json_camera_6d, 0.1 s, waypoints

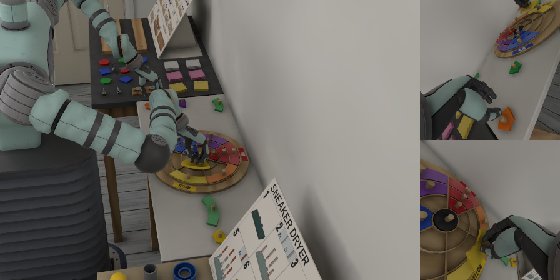R -43 58 1536, -6 90 44, 98 12 -12, 5, tips 13 30 104, 20 47 105, 5 50 105. L -211 -161 1827, -2 80 61, -99 -10 11, 18, tips 13 -24 104, 20 -55 105, 5 -55 105. Base. Camera 1051, 3 -79 -61
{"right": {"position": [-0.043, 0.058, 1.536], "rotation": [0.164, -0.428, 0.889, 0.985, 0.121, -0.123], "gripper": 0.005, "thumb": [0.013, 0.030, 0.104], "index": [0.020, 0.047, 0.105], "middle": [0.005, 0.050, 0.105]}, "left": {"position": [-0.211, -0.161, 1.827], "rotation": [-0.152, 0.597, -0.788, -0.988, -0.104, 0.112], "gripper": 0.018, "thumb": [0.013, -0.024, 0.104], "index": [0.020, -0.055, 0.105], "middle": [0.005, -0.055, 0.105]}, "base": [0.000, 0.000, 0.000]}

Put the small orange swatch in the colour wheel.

{"right": {"position": [-0.052, 0.060, 1.545], "rotation": [0.279, -0.396, 0.875, 0.957, 0.189, -0.220], "gripper": 0.000, "thumb": [0.013, 0.034, 0.103], "index": [0.020, 0.046, 0.105], "middle": [0.005, 0.048, 0.104]}, "left": {"position": [-0.218, -0.165, 1.841], "rotation": [-0.202, 0.586, -0.785, -0.979, -0.139, 0.148], "gripper": 0.017, "thumb": [0.013, -0.025, 0.104], "index": [0.020, -0.054, 0.105], "middle": [0.005, -0.054, 0.105]}, "base": [0.000, 0.000, 0.001]}
